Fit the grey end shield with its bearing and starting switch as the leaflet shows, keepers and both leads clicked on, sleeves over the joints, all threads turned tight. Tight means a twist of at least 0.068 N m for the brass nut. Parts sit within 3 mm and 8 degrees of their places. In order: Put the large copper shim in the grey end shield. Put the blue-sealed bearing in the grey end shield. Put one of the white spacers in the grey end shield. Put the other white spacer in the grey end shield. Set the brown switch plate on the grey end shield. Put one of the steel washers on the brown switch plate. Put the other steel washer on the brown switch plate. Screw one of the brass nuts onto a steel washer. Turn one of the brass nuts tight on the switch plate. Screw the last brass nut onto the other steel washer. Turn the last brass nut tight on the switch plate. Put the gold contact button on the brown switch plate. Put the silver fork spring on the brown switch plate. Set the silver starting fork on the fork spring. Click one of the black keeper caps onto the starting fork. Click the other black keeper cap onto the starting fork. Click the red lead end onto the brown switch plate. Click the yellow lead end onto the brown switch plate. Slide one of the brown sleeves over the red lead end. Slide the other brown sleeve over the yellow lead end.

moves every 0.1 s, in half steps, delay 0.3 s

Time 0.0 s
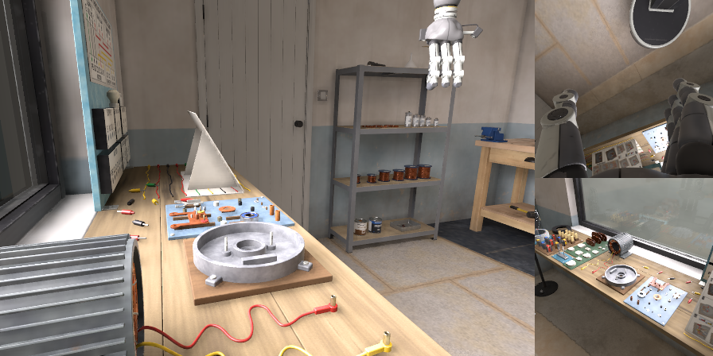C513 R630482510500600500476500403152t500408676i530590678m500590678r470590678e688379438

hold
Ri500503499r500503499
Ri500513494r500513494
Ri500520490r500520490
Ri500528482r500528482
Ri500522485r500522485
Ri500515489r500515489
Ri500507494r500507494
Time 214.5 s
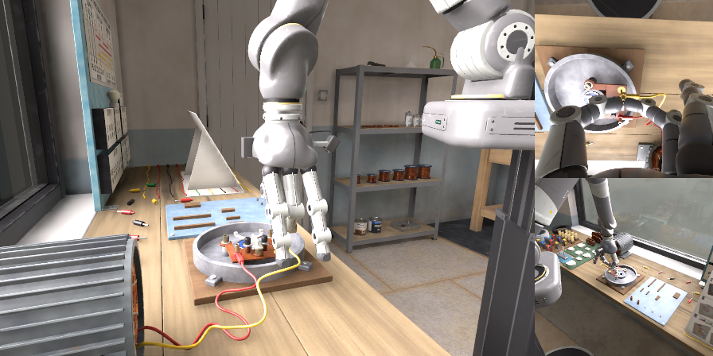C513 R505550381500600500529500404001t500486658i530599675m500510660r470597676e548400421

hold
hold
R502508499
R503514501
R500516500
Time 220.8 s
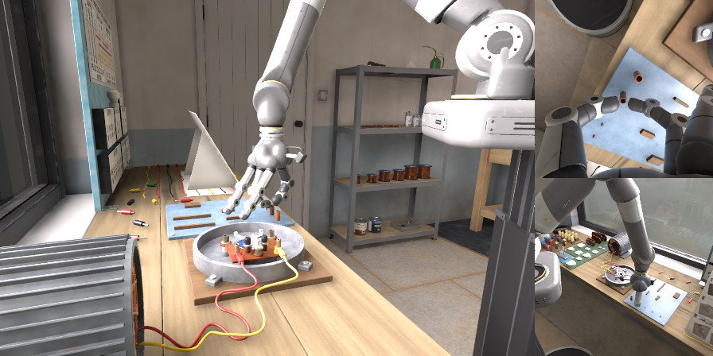C513 R503564457500600500431500427012t500481658i530625657m500516660r470622659e547406454

Rt500504500m500495500
Rt500500499m500498499r500503497
Rt500502498i500497503m500495497r500500499
Rt500502497i500492506m500495496r500496503
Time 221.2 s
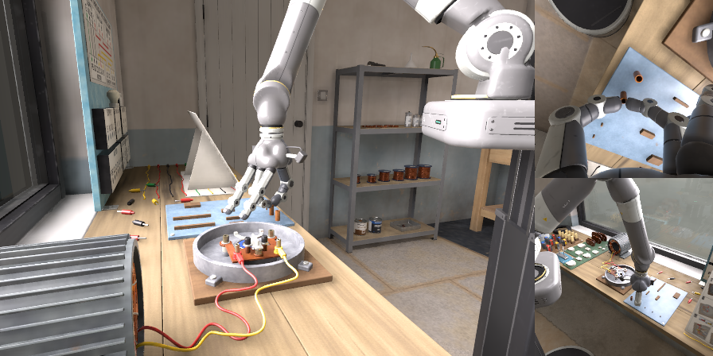C513 R503564457500600500431500427005t500485659i530625657m500513661r470621660e547406454

Rt500504498i500491508m500494497r500495504
R500498500i500492506r500496503
R500494500i500492506r500498501
R501482497i500492506r500499500
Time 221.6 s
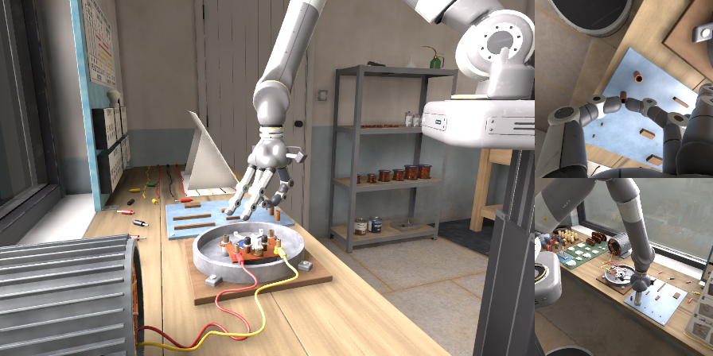C513 R503564457500600500431500427005t500484658i530617663m500512660r470613667e547406454

R500466493i500492505r500501499
R496460472500504500500
R487466434500506500500i500498501
R482474404500508500500i500497502e497482430
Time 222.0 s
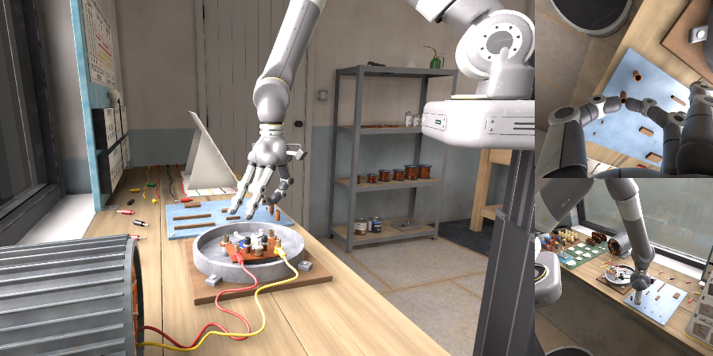C513 R503559455500600500431500428005t500484658i530607670m500512661r470606671e549403453

R477478390502512499500i500496502e491488422
R477482386500514500500e493494428
R479482386499514498500
R479482386499514498500i500498501
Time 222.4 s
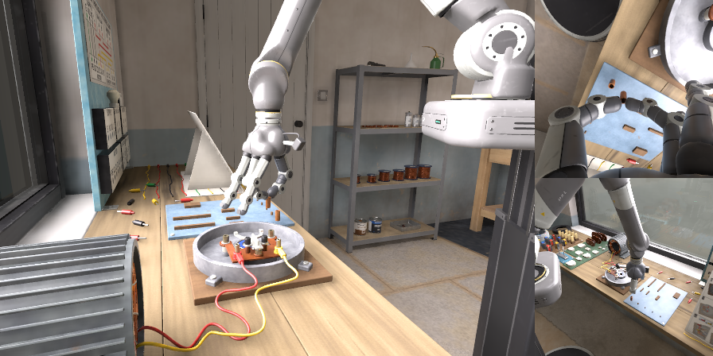C513 R499553437500600500427500432005t500484659i530604672m500512661r470606671e550399440

R477482386500514500500
R478482385498514501500
R479482386498514501500
R479484389498514501500
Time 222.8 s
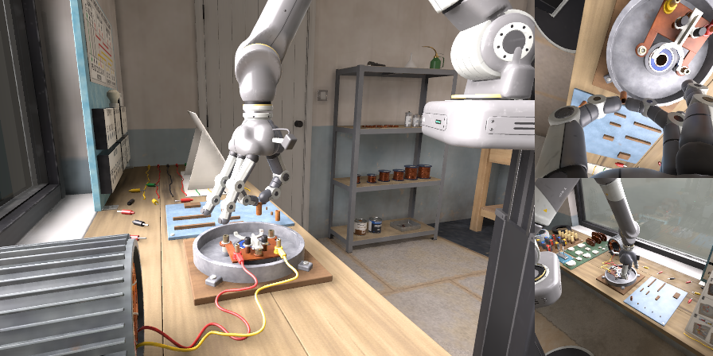C513 R494550411500600500419500441005t500484659i530601673m500512661r470606671e549399424

R479486396500510500500
R482490411500508500500
R486494432498506501500
R494502458
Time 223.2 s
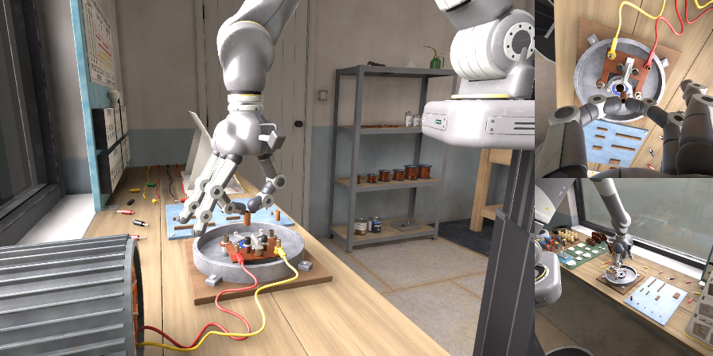C513 R490546387500600500414500450005t500484659i530601674m500512661r470606671e548401411

R496508483
R498508497500500500500
hold
hold
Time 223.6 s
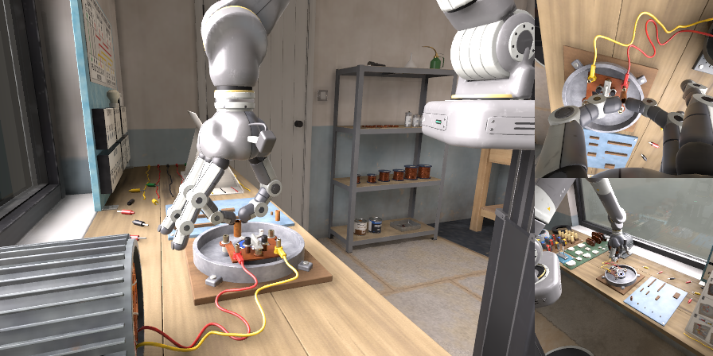C513 R488546376500600500412500452005t500484659i530601674m500512661r470606671e547404405

hold
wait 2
R501506502
R501512502
R501514502
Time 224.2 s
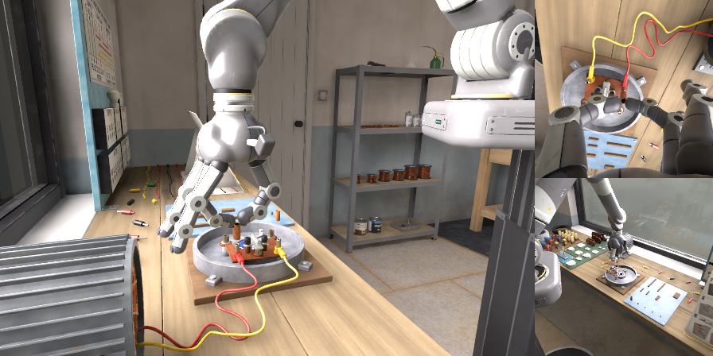C513 R487547377500600500412500452005t500484659i530601674m500512661r470606671e547404405

R500512500
R500512500
R500512500
R500512500
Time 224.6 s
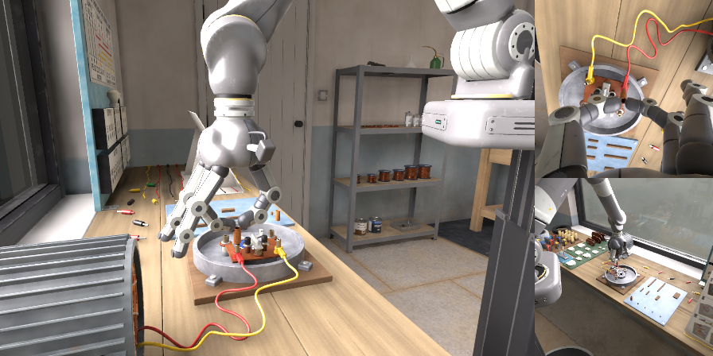C513 R488549377500600500412500452005t500484659i530601674m500512661r470606671e546405405

R500512500
hold
hold
hold
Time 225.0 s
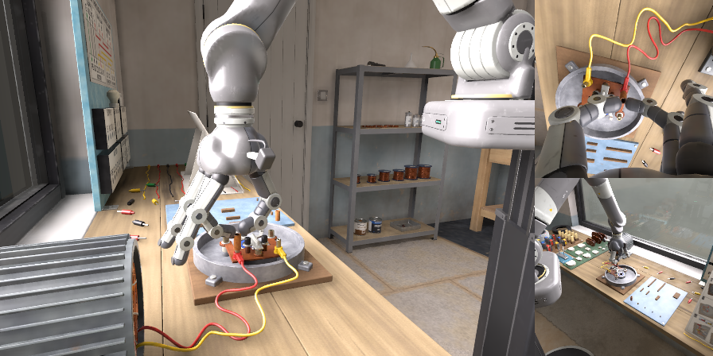C513 R488552377500600500412500452005t500484659i530601674m500512661r470606671e544407404

R501500502501500497500
hold
R500500500500500500500
R500500500
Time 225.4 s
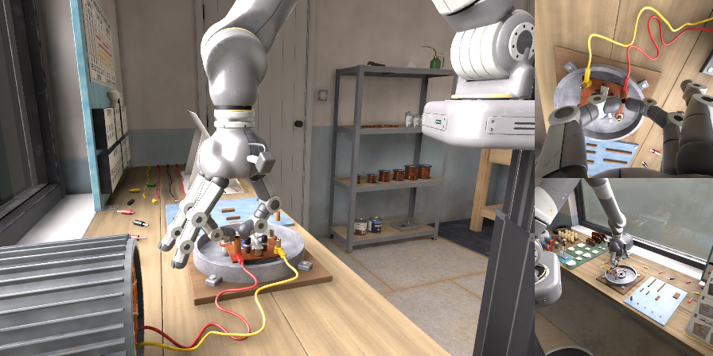C513 R488552377501600500412501452005t500484659i530601674m500512661r470606671e544407404

hold
Rt500503498m500496498r500504498
Rt500501499m500498499r500501499
Rt500499500m500501500r500499500
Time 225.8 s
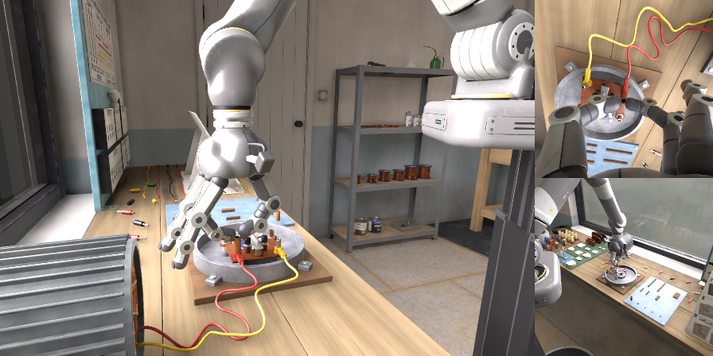C513 R488552377501600500412501452005t500484659i530601674m500512661r470606671e544407404

Rt500498500m500502500r500498502
Rt500496500m500504500r500496503
Rt500497500i500508495m500504500r500503498
Ri500516490r500512491
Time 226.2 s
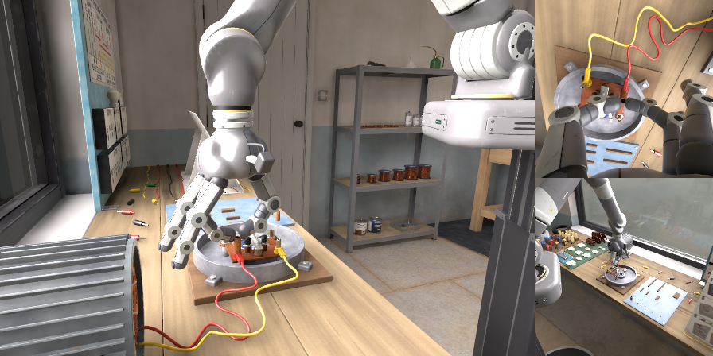C513 R488553377501600500412501452005t500484658i530601674m500512661r470606671e544407404

Ri500516490r500509493
R501498502i500514490r500517487
R504488509i500510492r500513490
R507480524i500507494r500512491
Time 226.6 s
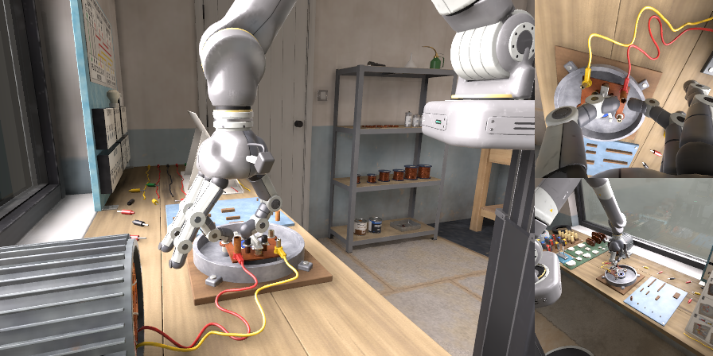C513 R488553377501600500412501452012t500481658i530614666m500516661r470609669e544407404

R515486555
R525498587i500502498r500504496
R529504608
R530506617
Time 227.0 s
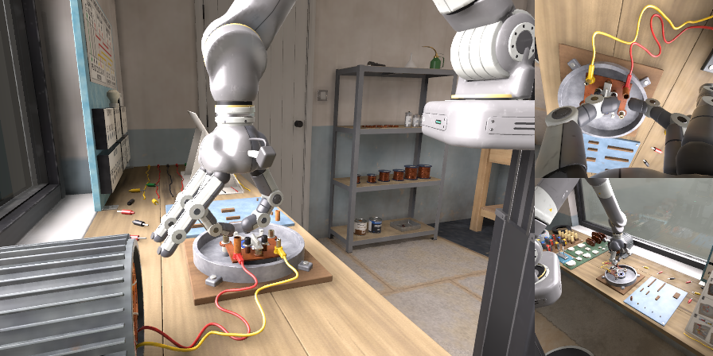C513 R489550381500600500412501452012t500481658i530623658m500517661r470621660e546404408

R533508618500500500500r500505496
R533508618r500503497
R534508619r500504496
R531508619r500501499
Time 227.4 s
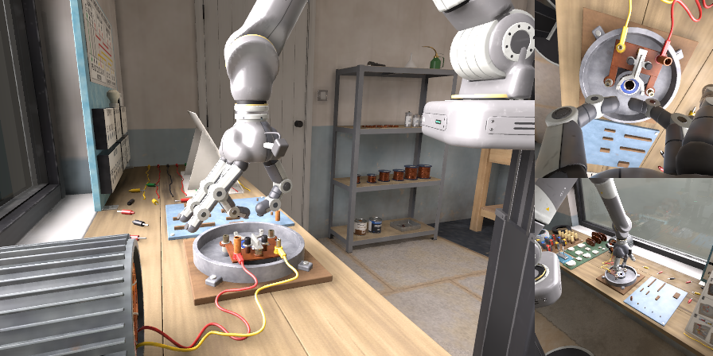C513 R495551405500600500412500452013t500481658i530624657m500517661r470621660e549399421

R530510613
R530514603500500500500
R522520577
R515526548
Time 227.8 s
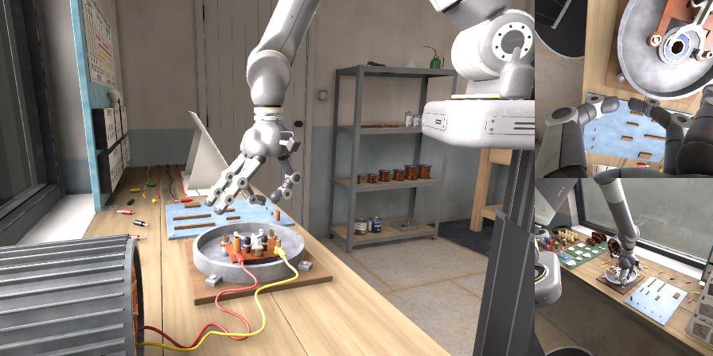C513 R503553434500600500412500452013t500481658i530624657m500517661r470625657e551398436

R504522521
R499514506
hold
hold
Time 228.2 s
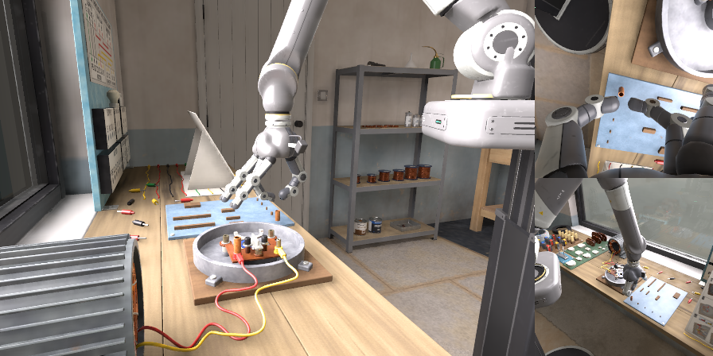C513 R506558446500600499412500452013t500481658i530624657m500517661r470625657e550400444

hold
hold
R502512499
R502524499
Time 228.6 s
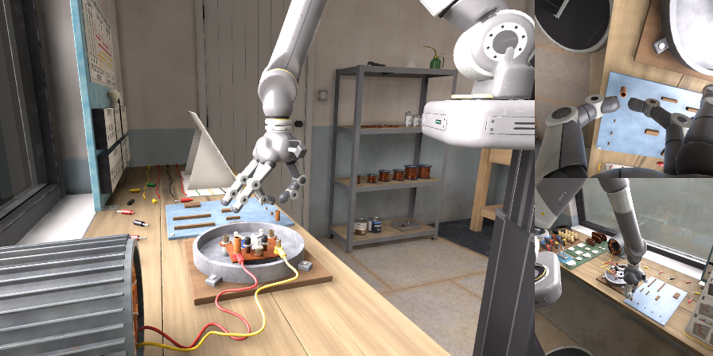C513 R506559446500600500412500452013t500481658i530624657m500517661r470625657e549400444

R499526498
R499520498
R500510500
hold
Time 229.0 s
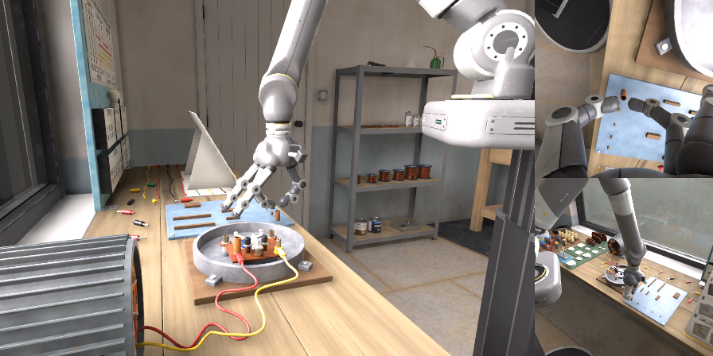C513 R506563446500600500412500452013t500481658i530624657m500517661r470625657e546403444

R501500502
hold
Rt500505499m500495499
Rm500494499
Rt500505500
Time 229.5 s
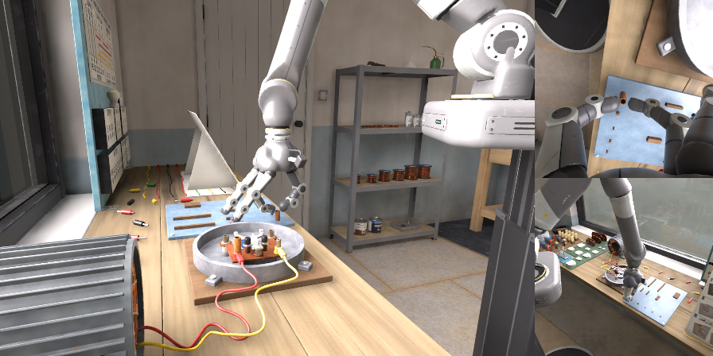C513 R507564446500600500412500452013t500481658i530624657m500517661r470625657e546404444

Rt500504500m500495500
Rt500499499m500498499
Rt500501498i500496504m500495497r500496504
Ri500493506r500493506
